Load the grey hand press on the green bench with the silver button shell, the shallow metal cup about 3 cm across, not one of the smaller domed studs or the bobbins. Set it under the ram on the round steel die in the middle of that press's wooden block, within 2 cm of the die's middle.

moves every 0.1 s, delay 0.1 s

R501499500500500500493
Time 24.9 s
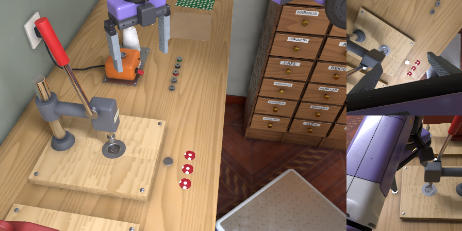C547 R482614396500600500582500558110e527560467

R502502499500498500500
R504507496500495500491
R506514492500491500500
R508521489500488500493
R510527486500485501500
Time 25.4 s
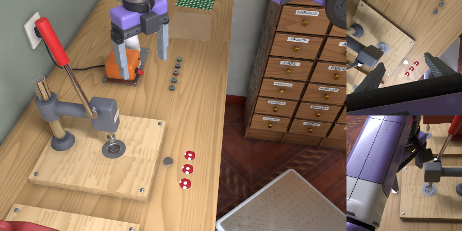C547 R483619394500600500575500566090e525563467

R510531485501482501493
R510532485501481501500e493516494
R510532484501482502493
R510532485501482503500
R509531486502482504493
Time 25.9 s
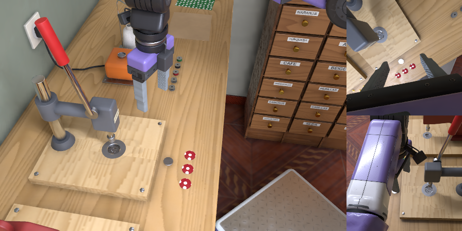C547 R488637385497600502549500587076e522572464

R509531487502483505500
R508530486502483507494e496511494
R506529488502484509500
R506527489502485510493
R505526489501486511500
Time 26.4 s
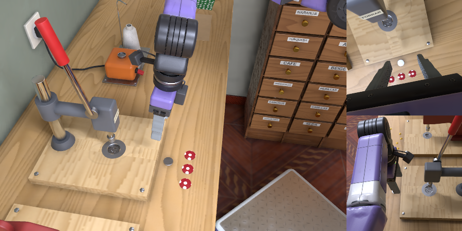C547 R492654378484599503519500598056e519580460

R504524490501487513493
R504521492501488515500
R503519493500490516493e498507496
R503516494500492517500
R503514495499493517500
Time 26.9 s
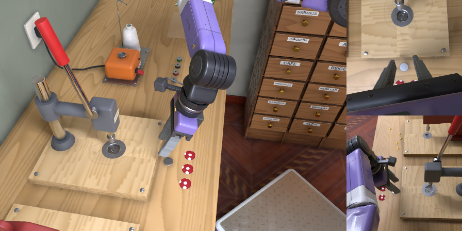C547 R493667373458591499497500600042e517586458

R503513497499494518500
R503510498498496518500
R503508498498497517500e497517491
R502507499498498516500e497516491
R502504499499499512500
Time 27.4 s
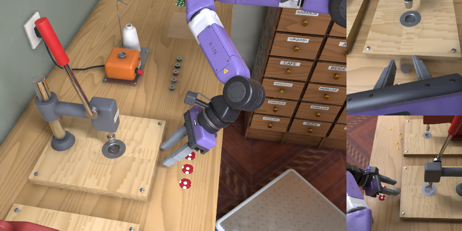C547 R495674372432573492488500599042e516594454

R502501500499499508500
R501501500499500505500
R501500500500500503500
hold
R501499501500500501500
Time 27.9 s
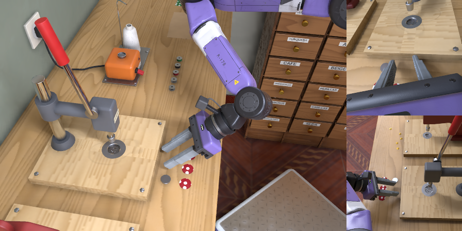C547 R495675372424565490487500599042e516600451

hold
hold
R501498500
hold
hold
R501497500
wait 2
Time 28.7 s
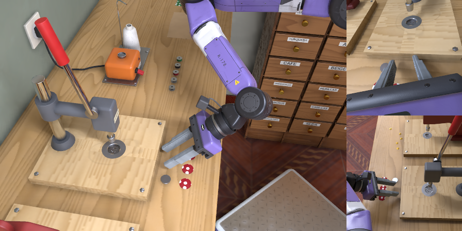C547 R495675372424564490487500599042e516600451

hold
R501498494
R500498486e496501486
R499498479e495503478
R498498475e495505475
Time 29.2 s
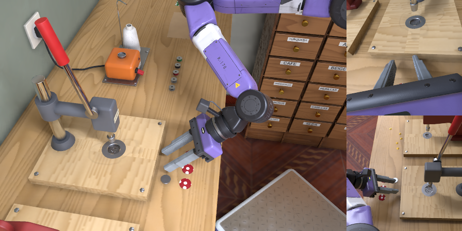C547 R495675368424564490487500599042e515600448

R499501476e496507477
R499503481e497505482
R500504489
R501505496
R501504499
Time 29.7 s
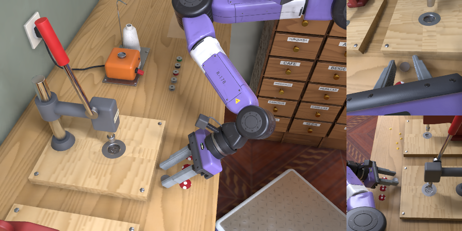C547 R494677358424564490487500599042e514603438

hold
hold
R501499501500500500480
hold
hold
hold
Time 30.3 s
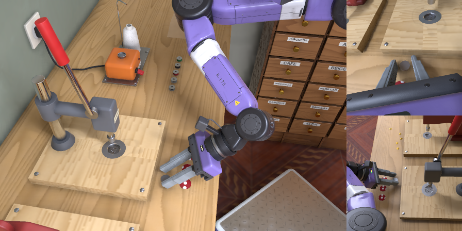C547 R494678358424564490487500599027e514604438

hold
hold
R501492500500500500494
R499484501
R494477505500501500500e499484508
R487475510500502500500e500480512
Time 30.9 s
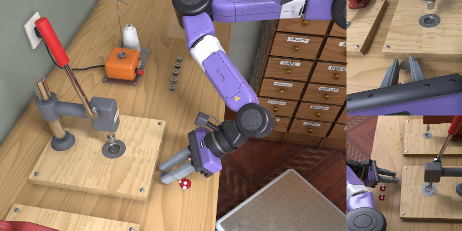C547 R493674358424564490487500599026e514603438

R476482517500506500500e501484517
R468492524500511500500e502492516
R464498526500514501500e502499511
R464501525500514501500e502503507
R463503523500513500500e501501506
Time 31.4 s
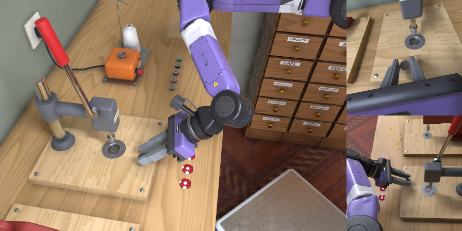C547 R477668369423564503504500600026e514596445

R464504521500510500500e502502507
R470503516e502501506
R476504511e502500507
R484504507500501500500e501501505
R490502504e501502503
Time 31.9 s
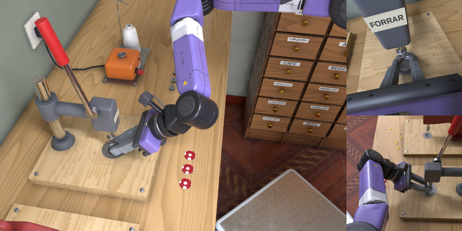C547 R460671378425564513517500599026e515597449

R495501502e500501500
R498500501
hold
hold
R501499500
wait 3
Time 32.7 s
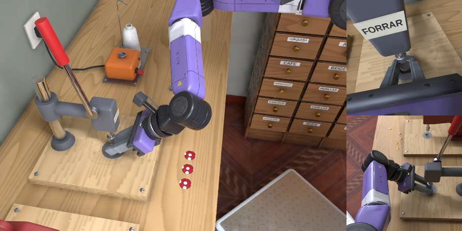C547 R458672379425564513517500599026e515598449

R501498500500499500516
hold
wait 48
R504496500
R508492499
R517486497
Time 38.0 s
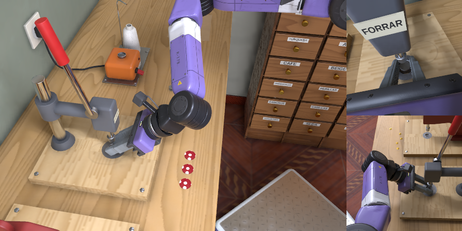C547 R458672379425565513516500599026e515598449

R530480495
R537481495500501500500e498491495
R539486494
R539488493
R535491495
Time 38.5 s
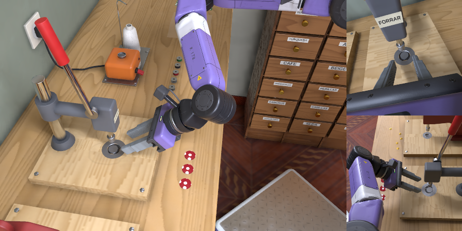C547 R472665376424564513517500599042e515595448

R527494496e498502490
R519496497e498500491
R511497499
R504497500500500500500
hold
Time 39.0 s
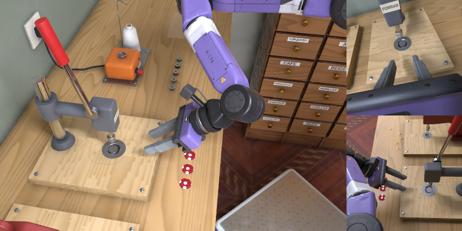C547 R485662374425564513517500599042e514596444

R501499500
hold
hold
hold
hold
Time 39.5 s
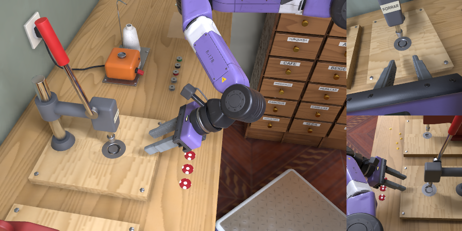C547 R485662374425564513517500599042e514596444

hold
hold
hold
hold
hold
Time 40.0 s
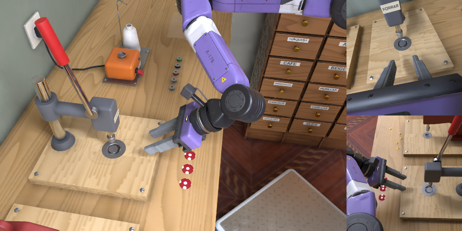C547 R485662374425564513517500599042e514596444

done
